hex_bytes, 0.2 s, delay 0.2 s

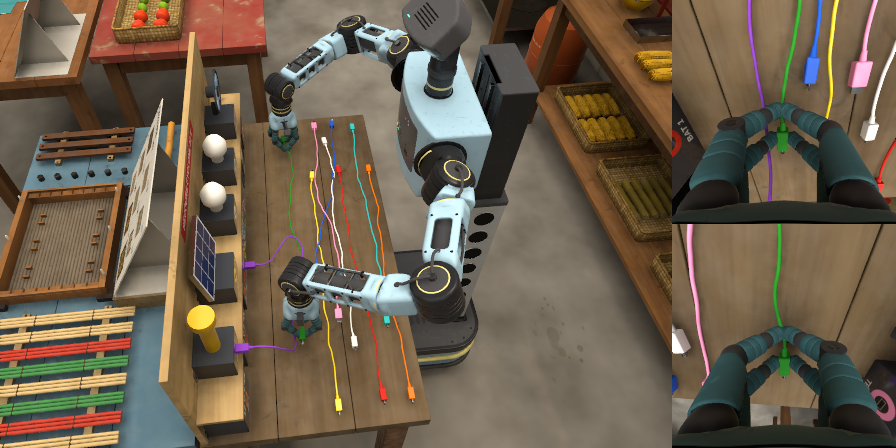R -167 1201 1268, -1 100 0, -97 -1 -25, 0, tips 19 -6 131, 19 6 132, -19 12 131, -19 -11 130. L -83 1187 612, 0 100 0, 100 0 1, 0, tips 19 2 130, 19 -7 131, -19 -13 130, -19 10 130. Base. Camera 1229, 0 79 62, 100 0 0

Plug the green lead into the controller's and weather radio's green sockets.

85482A7888097EA663FFF8008008008008008008008008008008008009E683B6D67F67FD9F2FFF800800800800800800800800800800800800800800800
